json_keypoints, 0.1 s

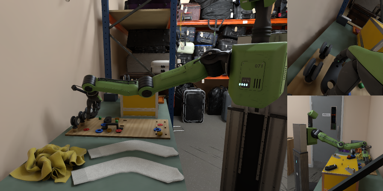R 377 -733 81, 9 -12 -99, -81 -59 0, 89, tips 15 -4 124, 24 100 125, 6 101 125, -10 43 56. Base. Camera 896 153 391, -72 -66 -20, -68 74 0
{"arm": {"points": [366.2, -718.6, 199.3, 420.7, -700.9, 80.6, 332.5, -764.8, 80.6], "thumb": [15.3, -3.6, 124.2], "index": [24.4, 99.9, 125.0], "middle": [6.0, 100.7, 125.2], "ring": [-9.9, 43.1, 55.7]}, "base": [0.0, 0.0, 0.000]}

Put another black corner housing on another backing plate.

{"arm": {"points": [365.5, -718.1, 224.5, 413.8, -705.0, 105.7, 337.7, -760.0, 105.8], "thumb": [16.9, 29.6, 123.7], "index": [22.8, 81.6, 127.1], "middle": [5.9, 86.5, 125.2], "ring": [-9.9, 43.1, 55.6]}}
